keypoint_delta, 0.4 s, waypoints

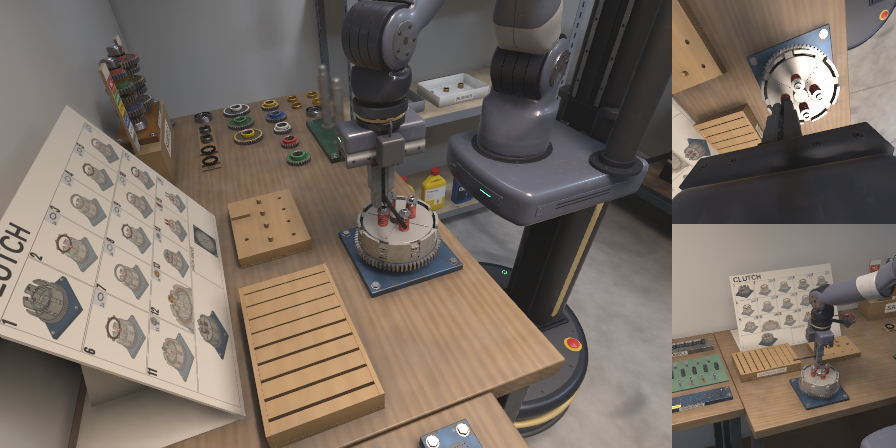R 39 344 485, -1 100 -1, 96 1 28, 4. Base. Camera 1344, -5 63 78, 100 8 0

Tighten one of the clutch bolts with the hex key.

R501503501506499512498499488 B500500500
